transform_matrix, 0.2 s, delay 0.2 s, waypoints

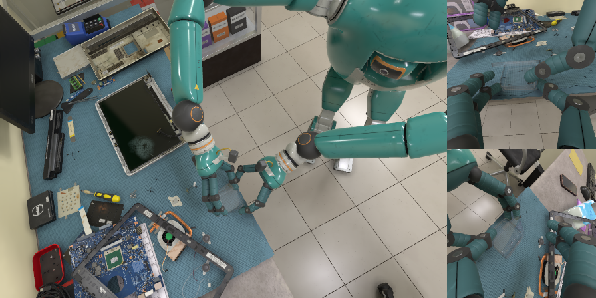R 602 -343 72, 51 50 -70, 83 -8 55, 83, tips 0 -51 145, 12 49 147, -12 49 147. L 574 -327 19, 64 -64 -42, -74 -66 -13, 64, tips 0 34 145, 12 -52 147, -12 -41 147. Camera 725 -230 719, -35 -23 -91, -32 94 -12
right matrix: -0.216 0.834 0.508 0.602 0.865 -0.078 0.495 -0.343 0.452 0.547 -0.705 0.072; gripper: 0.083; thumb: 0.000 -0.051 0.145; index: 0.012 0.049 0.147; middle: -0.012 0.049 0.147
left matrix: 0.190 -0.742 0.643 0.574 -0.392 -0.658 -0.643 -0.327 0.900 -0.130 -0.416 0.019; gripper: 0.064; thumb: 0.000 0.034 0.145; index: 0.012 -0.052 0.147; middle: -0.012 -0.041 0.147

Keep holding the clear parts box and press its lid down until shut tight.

right matrix: -0.199 0.816 0.543 0.628 0.888 -0.084 0.452 -0.375 0.414 0.572 -0.708 0.107; thumb: 0.000 -0.051 0.146; index: 0.012 0.050 0.147; middle: -0.012 0.050 0.147
left matrix: 0.198 -0.737 0.647 0.574 -0.381 -0.666 -0.641 -0.328 0.903 -0.120 -0.413 0.018; gripper: 0.050; thumb: 0.000 0.025 0.143; middle: -0.012 -0.030 0.146
